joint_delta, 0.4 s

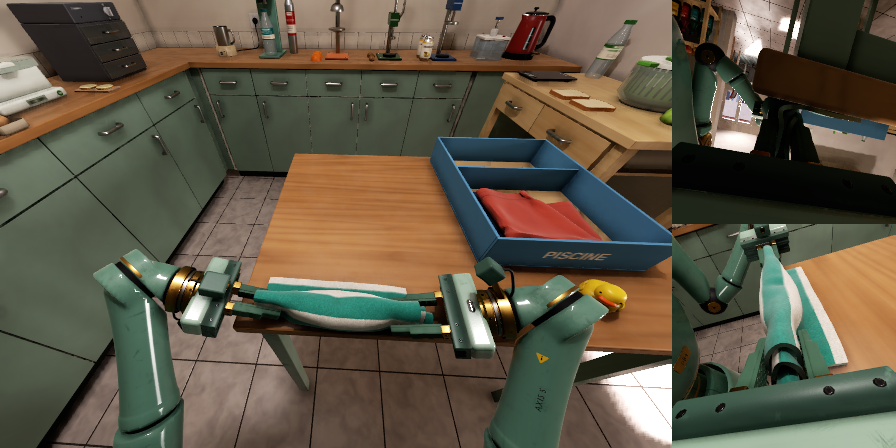R joints 16 -6 12 135 139 -152 -169, 386 -91 24, 6 93 -37, 100 -6 0, 35. L joints 18 0 15 130 146 -150 -170, 391 118 25, 1 -94 -34, 100 2 -2, 16. Torso joints 164. Base. Head 3 46. Camera 231 4 396, 70 4 -72, 5 -100 0

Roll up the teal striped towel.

R498501500503501502501493 L501502499499501500501493 B500500500
